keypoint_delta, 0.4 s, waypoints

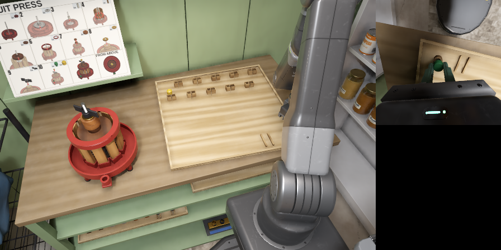R 339 772 650, 0 100 0, -87 0 -50, 24. Base. Camera 833, -4 75 66, 100 5 0

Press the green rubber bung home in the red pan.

R436459479480500488520500512 B500500500
